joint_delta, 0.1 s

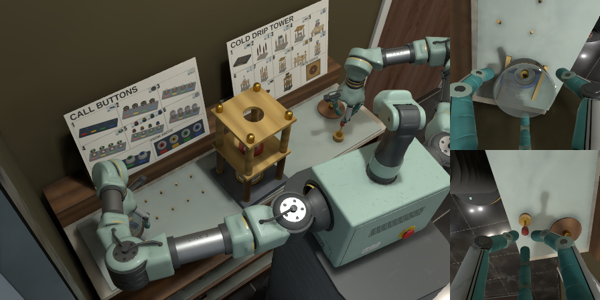R joints 102 50 -110 117 -115 92 -109, 434 -246 139, 0 0 -100, 84 -54 0, 25, tips 0 -21 146, 18 10 147, -18 10 146. L joints 101 88 -110 99 -121 97 -143, 361 557 110, 0 0 -100, -57 -82 0, 114, tips 0 65 147, 56 -32 147, -56 -33 147. Torso joints 330. Base. Camera -392 571 1345, 56 -25 -79, -41 -91 0

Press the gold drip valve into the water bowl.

R500500500500500500500501t500500500i500500500m500500500 L500500500498501500499489t500490500i493504500m507504500 B500500500
